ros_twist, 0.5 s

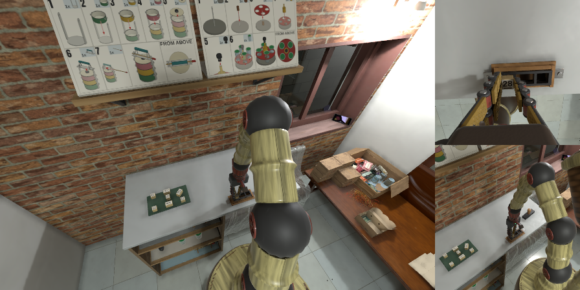R 421 -235 63, 0 0 -100, -25 -97 0, 23. Camera 45 143 949, 60 -40 -69, -55 -83 0

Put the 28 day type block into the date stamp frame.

twist: {linear: {x: 0.000, y: 0.001, z: -0.020}, angular: {x: 0.00, y: 0.00, z: 0.00}}
gripper: {position: 0.017}
